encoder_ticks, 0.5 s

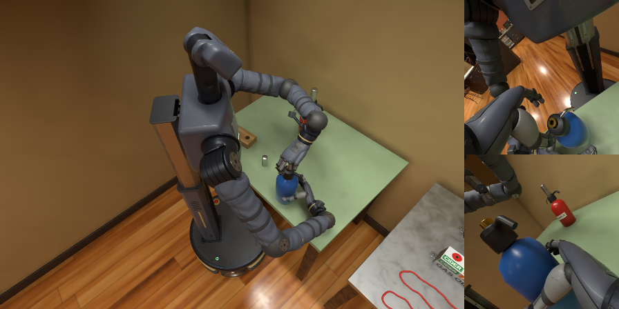R joints 28 31 -61 65 135 -81 -37, 330 -69 861, -87 47 -17, 46 88 8, 96, tips 15 -21 118, 21 115 119, 4 115 120, -12 116 117, -28 113 96. L joints 65 10 -71 103 99 -88 -56, 318 -78 1039, 1 0 -100, 83 56 1, 65, tips 15 -7 125, 24 -87 125, 6 -87 125, -10 -40 66, -21 -39 60. Torso joints 779. Base. Camera 140 -681 1933, -4 61 -79, 99 -5 -9
2371,2402,1356,2791,3581,1121,1626,96,15,-21,118,21,115,119,4,115,120,-12,116,117,-28,113,96,2784,2160,1238,3221,3174,1044,1415,65,15,-7,125,24,-87,125,6,-87,125,-10,-40,66,-21,-39,60,779,0,0,2048

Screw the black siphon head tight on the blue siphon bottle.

2364,2420,1337,2820,3594,1142,1619,96,15,-16,120,21,111,121,4,113,122,-12,112,119,-28,109,99,2783,2160,1238,3221,3173,1045,1415,65,15,-7,124,24,-87,125,6,-88,125,-10,-40,66,-21,-39,60,780,0,0,2048
